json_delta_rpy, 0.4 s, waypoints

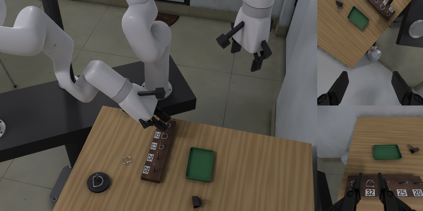R 351 241 98, 43 64 -63, 83 -55 0, 32. L 391 485 322, 4 -3 -100, -99 -11 -4, 89. Camera 1092 -41 1009, -64 24 -73, 34 94 0

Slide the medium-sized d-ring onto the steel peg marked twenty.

{"right": {"position": {"x": -0.4, "y": -0.2, "z": -53.8}, "rotation": {"roll": 0.0, "pitch": 0.0, "yaw": -0.1}}, "left": {"position": {"x": 0.0, "y": 0.0, "z": 0.1}}}
